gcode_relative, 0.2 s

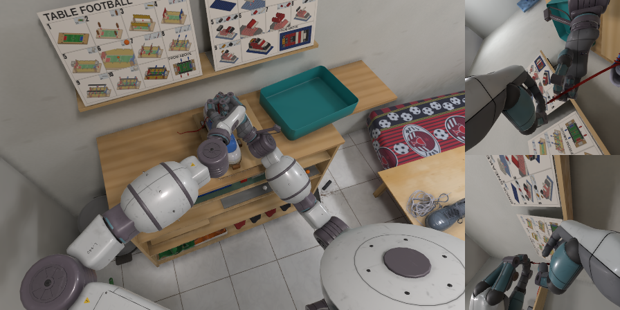R 816 69 1094, -12 68 72, 99 5 13, 6, tips 24 39 133, 26 77 135, 9 54 93. L 813 70 1143, 100 9 0, -9 100 1, 0, tips 25 -50 134, 29 -65 136, 9 -56 79. Base. Camera 176 271 1826, 51 -20 -84, -37 -93 0

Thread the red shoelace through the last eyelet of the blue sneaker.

T1 G91 G1 X-2.5 Y6.0 Z4.1 A0.0 B0.0 C0.0 S6.5
